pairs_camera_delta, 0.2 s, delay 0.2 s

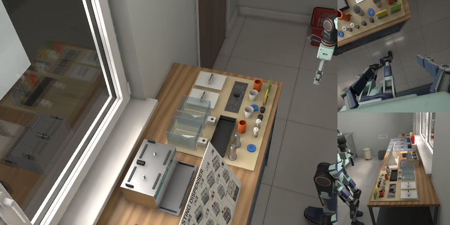R 697 -182 1819, 8 65 75, 42 -71 57, 138. Base. Camera 1583, -8 -66 -75

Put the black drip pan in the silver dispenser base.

position x=-2 y=+0 z=+1 rotation rx=-0.1 ry=+0.2 rz=-0.2 | base forward=+97 left=+5 turn_left=+1.8
